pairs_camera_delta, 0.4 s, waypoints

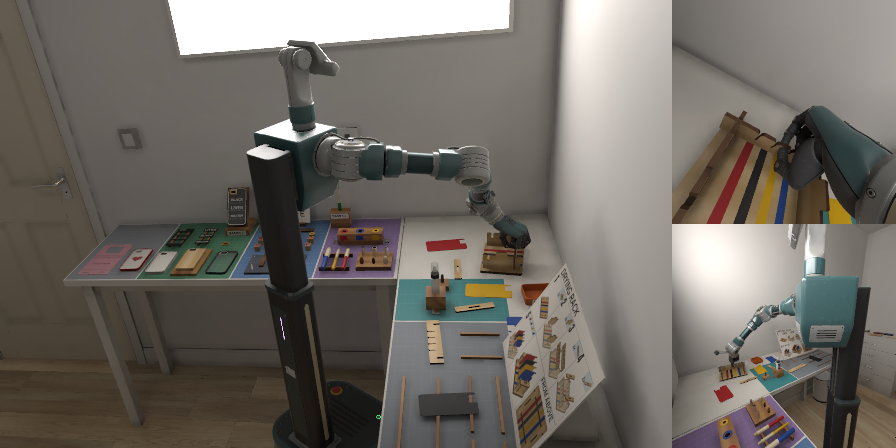R 613 88 2016, 20 88 43, 91 0 -41, 0, tips 18 36 106, 19 52 108, 7 45 62, -10 43 56, -22 42 51. Base. Camera 1115, -11 -88 -46

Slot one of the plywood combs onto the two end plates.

position x=+0 y=+2 z=+1 thumb thumb_x=+1 thumb_y=+6 thumb_z=-3 index index_x=+1 index_y=-7 index_z=-5 middle middle_x=+0 middle_y=+0 middle_z=+0 ring ring_x=+0 ring_y=+0 ring_z=+0 little little_x=+0 little_y=+0 little_z=+0 | base forward=+0 left=+0 turn_left=+0.0
